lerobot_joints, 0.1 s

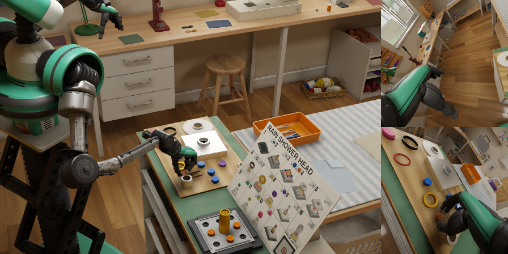R joints -45 27 28 124 34 -51 -3, 275 -426 42, -2 -10 -99, 100 -5 -1, 32, tips 15 23 124, 24 70 125, 6 70 125, -10 40 66, -22 39 60. L joints 77 36 -53 117 54 -108 62, 453 88 404, 0 0 -100, -100 0 0, 96, tips 15 12 123, 21 -106 124, 4 -106 125, -13 -107 122, -28 -104 102. Torso joints 390. Base. Camera -844 -1313 1189, 66 50 -56, 61 -80 0
{"right_j1.pos": -44.9, "right_j2.pos": 26.9, "right_j3.pos": 28.3, "right_j4.pos": 124.0, "right_j5.pos": 34.3, "right_j6.pos": -50.7, "right_j7.pos": -3.1, "right_grip.pos": 33, "right_thumb_x.pos": 15.2, "right_thumb_y.pos": 23.5, "right_thumb_z.pos": 124.5, "right_index_x.pos": 23.8, "right_index_y.pos": 70.3, "right_index_z.pos": 125.1, "right_middle_x.pos": 6.1, "right_middle_y.pos": 70.4, "right_middle_z.pos": 125.2, "right_ring_x.pos": -9.9, "right_ring_y.pos": 40.3, "right_ring_z.pos": 65.8, "right_little_x.pos": -21.6, "right_little_y.pos": 38.7, "right_little_z.pos": 59.6, "left_j1.pos": 76.6, "left_j2.pos": 35.5, "left_j3.pos": -52.6, "left_j4.pos": 116.9, "left_j5.pos": 54.2, "left_j6.pos": -107.8, "left_j7.pos": 61.7, "left_grip.pos": 100, "left_thumb_x.pos": 15.1, "left_thumb_y.pos": 12.0, "left_thumb_z.pos": 123.1, "left_index_x.pos": 21.1, "left_index_y.pos": -105.7, "left_index_z.pos": 124.2, "left_middle_x.pos": 4.0, "left_middle_y.pos": -106.2, "left_middle_z.pos": 125.3, "left_ring_x.pos": -12.5, "left_ring_y.pos": -106.9, "left_ring_z.pos": 121.6, "left_little_x.pos": -28.1, "left_little_y.pos": -104.4, "left_little_z.pos": 102.2, "t1.pos": 389.8, "forward.pos": 0.0, "left.pos": 0.0, "turn_left.pos": 0.0}

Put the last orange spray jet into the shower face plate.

{"right_j1.pos": -44.4, "right_j2.pos": 26.5, "right_j3.pos": 27.1, "right_j4.pos": 122.3, "right_j5.pos": 33.6, "right_j6.pos": -49.1, "right_j7.pos": -3.6, "right_grip.pos": 24, "right_thumb_x.pos": 15.2, "right_thumb_y.pos": 27.8, "right_thumb_z.pos": 124.5, "right_index_x.pos": 23.8, "right_index_y.pos": 66.8, "right_index_z.pos": 125.2, "right_middle_x.pos": 6.1, "right_middle_y.pos": 66.1, "right_middle_z.pos": 125.2, "right_ring_x.pos": -10.0, "right_ring_y.pos": 40.2, "right_ring_z.pos": 65.9, "right_little_x.pos": -21.4, "right_little_y.pos": 38.7, "right_little_z.pos": 59.5, "left_j1.pos": 76.6, "left_j2.pos": 35.6, "left_j3.pos": -52.6, "left_j4.pos": 116.9, "left_j5.pos": 54.2, "left_j6.pos": -107.8, "left_j7.pos": 61.7, "left_grip.pos": 100, "left_thumb_x.pos": 15.1, "left_thumb_y.pos": 12.0, "left_thumb_z.pos": 123.1, "left_index_x.pos": 21.1, "left_index_y.pos": -105.7, "left_index_z.pos": 124.2, "left_middle_x.pos": 4.0, "left_middle_y.pos": -106.2, "left_middle_z.pos": 125.3, "left_ring_x.pos": -12.5, "left_ring_y.pos": -106.9, "left_ring_z.pos": 121.6, "left_little_x.pos": -28.1, "left_little_y.pos": -104.4, "left_little_z.pos": 102.2, "t1.pos": 389.8, "forward.pos": 0.0, "left.pos": 0.0, "turn_left.pos": 0.0}
